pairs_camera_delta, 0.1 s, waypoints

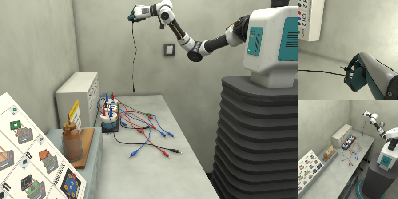R -105 -476 1305, -61 10 79, -79 4 -61, 0, tips 18 37 105, 18 58 108, 7 46 62, -10 44 56, -22 42 51. Base. Camera 512, 0 -95 -33

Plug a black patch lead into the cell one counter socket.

position x=+5 y=+3 z=-9 rotation rx=+1.9 ry=-1.4 rz=-2.1 thumb thumb_x=+1 thumb_y=+12 thumb_z=-6 index index_x=+2 index_y=-11 index_z=-6 middle middle_x=+0 middle_y=+0 middle_z=-1 ring ring_x=+0 ring_y=+0 ring_z=-1 little little_x=+1 little_y=+0 little_z=+0 | base forward=+0 left=+0 turn_left=+0.0
